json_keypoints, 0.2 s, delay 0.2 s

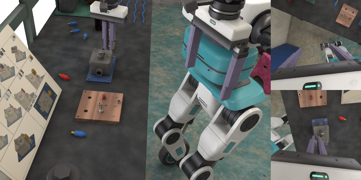R 417 -199 120, 0 0 -100, 73 -69 0, 12. L 370 309 305, 0 0 -100, 0 -100 0, 128. Base. Camera 802 740 727, -37 -68 -63, -90 44 6
{"right": {"points": [416.6, -198.8, 240.4, 405.4, -188.1, 120.3, 428.5, -209.9, 120.4]}, "left": {"points": [370.1, 309.6, 424.9, 370.2, 235.4, 305.0, 370.1, 383.4, 304.9]}, "base": [0.0, 0.0, 0.000]}

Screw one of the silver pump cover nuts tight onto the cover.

{"right": {"points": [417.0, -199.3, 235.1, 409.9, -192.2, 115.1, 424.5, -205.9, 115.1]}, "left": {"points": [370.1, 309.8, 424.7, 370.2, 235.8, 304.8, 370.1, 383.8, 304.7]}, "base": [-0.1, 0.0, 0.000]}
